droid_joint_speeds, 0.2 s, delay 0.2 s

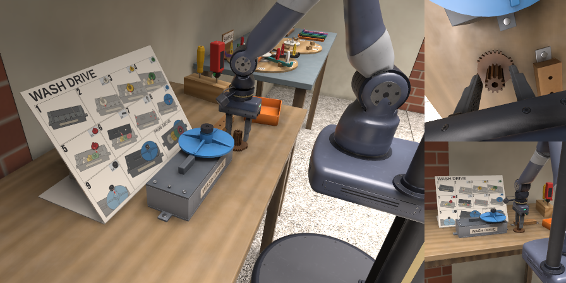R joints -13 33 111 0 36 -77, 395 80 40, 0 0 -100, 100 0 0, 44. Torso joints 496. Base. Camera 154 855 493, 33 -79 -51, -91 -41 4

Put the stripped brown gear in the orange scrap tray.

[0.00, -0.01, 0.00, 0.00, 0.01, 0.00, 1.00, 0.000, 0.000, 0.000, 0.00]
